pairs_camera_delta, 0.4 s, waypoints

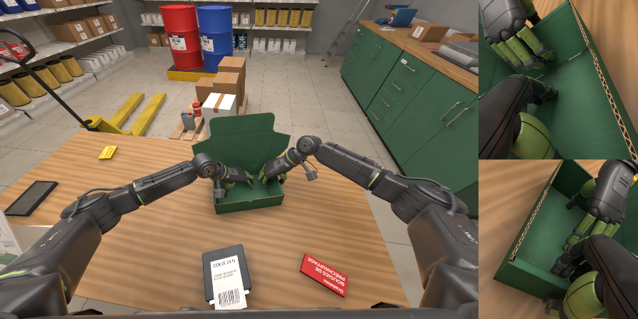R 136 103 682, 6 66 74, -100 7 1, 30, tips 15 24 123, 21 67 124, 4 72 124, -12 71 121, -27 71 109. L -3 128 692, 3 66 75, -94 29 -21, 96, tips 15 11 122, 21 -104 125, 4 -106 126, -12 -107 122, -28 -104 102. Base. Head -1 48. Camera 1414, 0 -67 -74

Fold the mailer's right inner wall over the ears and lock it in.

R: position x=+8 y=-4 z=+20 rotation rx=-0.4 ry=-4.2 rz=-0.6 grip=-21 thumb thumb_x=+1 thumb_y=+15 thumb_z=-3 index index_x=-1 index_y=-7 index_z=-1 middle middle_x=+0 middle_y=-5 middle_z=+0 ring ring_x=+0 ring_y=-2 ring_z=+0 little little_x=+0 little_y=-4 little_z=+0 | L: position x=-2 y=+14 z=+6 rotation rx=-1.6 ry=-1.3 rz=+1.1 thumb thumb_x=+2 thumb_y=-3 thumb_z=+1 index index_x=+0 index_y=-2 index_z=+0 middle middle_x=+0 middle_y=+3 middle_z=+1 ring ring_x=+0 ring_y=+0 ring_z=+0 | base forward=+0 left=+0 turn_left=+0.0
